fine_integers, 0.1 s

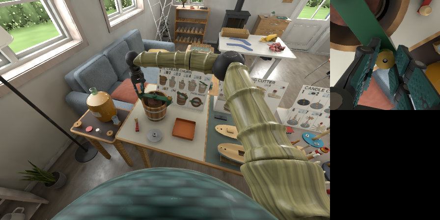R 788 190 973, 0 0 -100, -44 90 0, 24. Base. Head 1 49. Camera 129 1 1534, 66 1 -75, 2 -100 0
78839,18968,97304,-7054,30580,10,2407,0,0,0,187,8540

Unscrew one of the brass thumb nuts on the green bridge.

78763,19047,97372,-13568,28302,25,131,25,0,0,187,8539
